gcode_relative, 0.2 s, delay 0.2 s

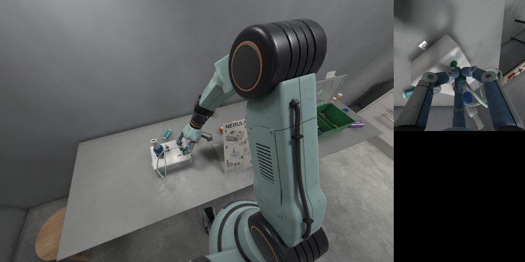R 350 197 127, -29 44 -85, -49 69 53, 7, tips 0 -9 145, 12 5 146, -12 5 146. Base. Camera 42 196 730, 56 -11 -82, -20 -98 0

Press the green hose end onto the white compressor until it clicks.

G91 G1 X-0.3 Y-0.5 Z-5.0 A0.0 B0.0 C0.0 S0.0
